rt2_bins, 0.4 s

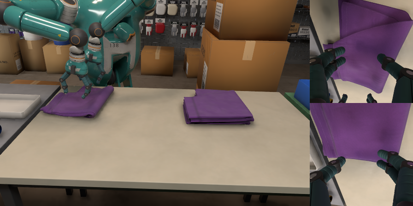R 360 -339 99, -11 -13 -98, 64 75 -17, 64, tips 0 -41 145, 12 40 146, -12 40 146. L 238 -226 97, -7 -21 -98, 64 74 -20, 64, tips 0 41 145, 12 -40 147, -12 -40 146. Base. Camera 1313 -601 533, -72 52 -46, 57 82 3

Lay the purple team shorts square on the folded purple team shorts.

0 145 150 127 135 124 124 126 128 128 128 128 128 128 128 128 128 139 156 127 136 124 125 126 128 128 128 128 128 128 128 128 128 128 128 128
